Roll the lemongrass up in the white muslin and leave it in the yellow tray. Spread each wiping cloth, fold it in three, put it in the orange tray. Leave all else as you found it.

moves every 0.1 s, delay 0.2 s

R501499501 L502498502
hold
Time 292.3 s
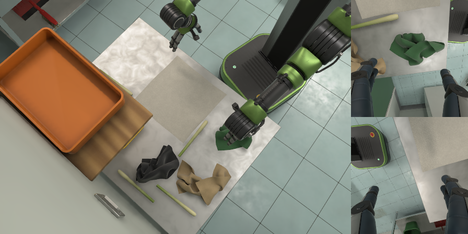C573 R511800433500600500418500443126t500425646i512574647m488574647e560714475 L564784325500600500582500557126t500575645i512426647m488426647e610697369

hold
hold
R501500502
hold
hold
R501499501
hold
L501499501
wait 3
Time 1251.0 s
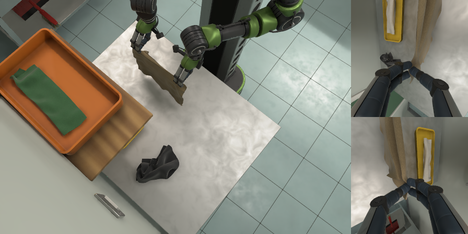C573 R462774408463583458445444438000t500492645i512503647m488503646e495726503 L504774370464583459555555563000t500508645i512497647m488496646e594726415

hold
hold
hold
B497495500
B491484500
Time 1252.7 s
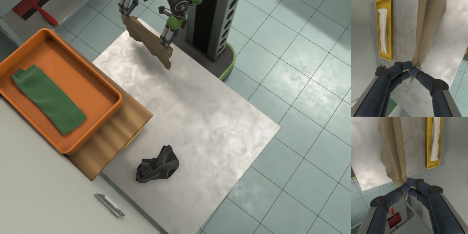C573 R448774447463583458446444438000t500492645i512503647m488503646e481726543 L490774411463583458554555563000t500508645i512497647m488496646e581726455

hold
hold
hold
hold
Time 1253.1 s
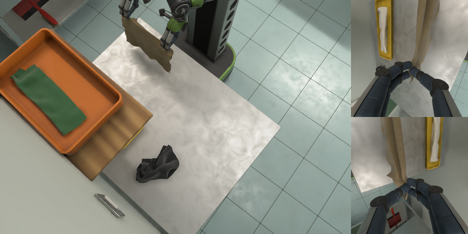C573 R448774447463583458446444438000t500492645i512503647m488503646e481726543 L491775410464583458555555563000t500508645i512497647m488496646e580726455

L501500499
hold
hold
R497493497498500501500 L497493497498500501500
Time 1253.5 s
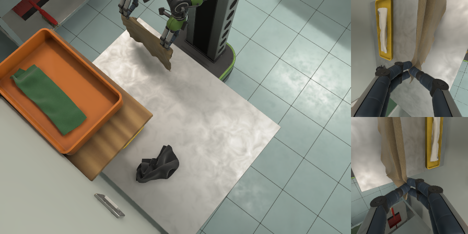C573 R448774447463583458446444438000t500492645i512503647m488503646e481726543 L490775410464583458555555563000t500508645i512497647m488496646e580726455

R492485494496500503500 L492485494496500503500
R486474488494500505500 L486474488494500505500
R482467484492500507500 L483467484492500507500
R480461481491500508500 L481462480491500508500
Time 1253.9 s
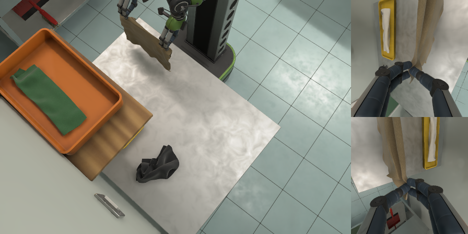C573 R446770445461580455447440440000t500492645i512503647m488503646e481727542 L488770408461581456553559561000t500508645i512497647m488496646e579727455

R480460480491500509500 L480460480490500508500
R481459480490500509500 L480458480490500508500
R481458481490501508500 L481458480489500508500
R481458481490500508500 L481458480489500508500
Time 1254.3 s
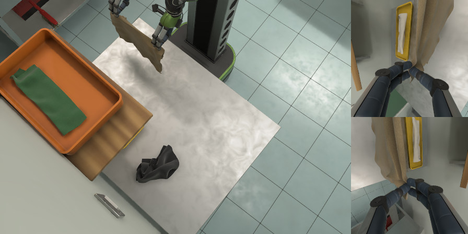C573 R439756438453571447454429447000t500492645i512503647m488503646e480728538 L481757401454571447547570554000t500508645i512497646m488496646e575728453

R481458481490500508500 L482458480489500509500
R482458481490500509500 L483458481490500508500
R483457481491500509500 L483457481491500508500
R483457481491501508500 L484457480491500508500
